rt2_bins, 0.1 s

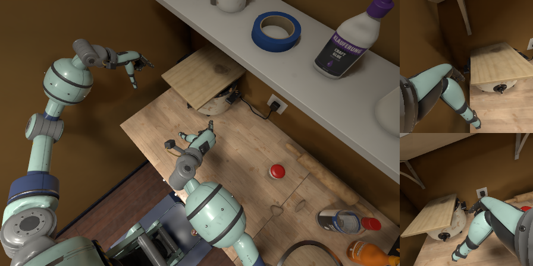R 576 185 252, 25 72 -65, 94 -33 0, 72, tips 15 -12 123, 15 106 124, 6 44 75, -10 40 66. L 577 503 256, 12 -26 -96, -95 -31 -4, 71, tips 15 12 123, 15 -104 124, 6 -44 75, -10 -40 66. Camera 412 -28 848, 25 30 -92, 74 -68 -2

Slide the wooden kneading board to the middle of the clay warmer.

1 128 128 128 128 128 128 65 128 128 128 128 128 128 128 128 128 128 128 128 128 128 128 128 128 128 66 128 128 128 128 128 128 128 128 128 128 128 128
